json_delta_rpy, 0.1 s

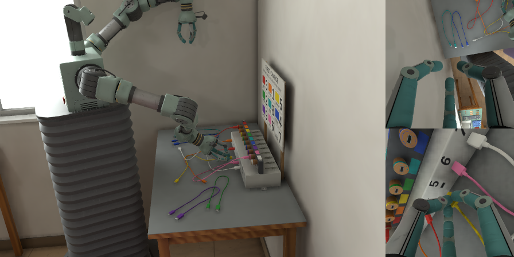R 598 -237 43, 76 -28 -59, -55 20 -81, 4, tips 0 -3 144, 13 4 145, -13 4 145. L 600 177 528, 0 0 -100, 0 -100 0, 30, tips 0 23 147, 20 -11 147, -20 -11 147. Camera -118 -1737 902, 32 86 -39, 93 -37 -7

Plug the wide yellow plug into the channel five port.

{"right": {"grip": 0.00}}
